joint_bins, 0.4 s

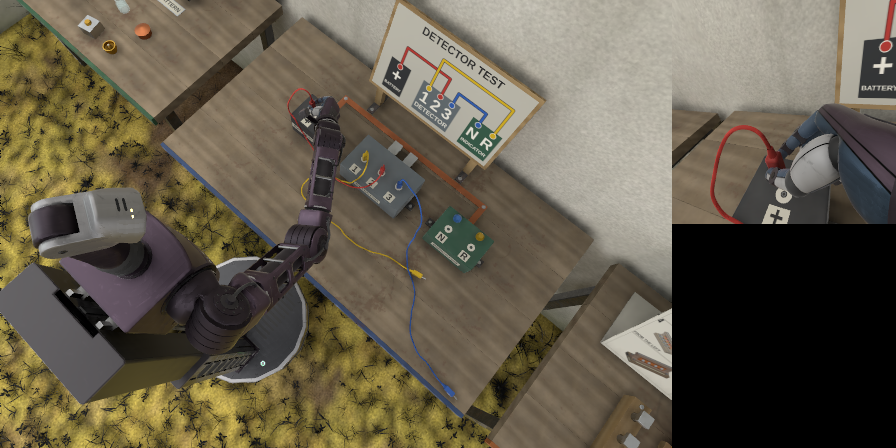R joints 43 -1 -38 63 40 -41 45, 619 140 160, 0 76 -65, 100 1 1, 4, tips 13 27 104, 13 49 105, 6 38 53, -8 35 47, -18 35 43. Torso joints 769. Base. Camera 178 -332 1204, 21 17 -96, 67 -74 1

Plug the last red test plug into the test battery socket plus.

130 126 128 121 133 130 124 2 128 128 128 128 128 128 128 128 128 128 128 128 128 128 128 128 128 128 128
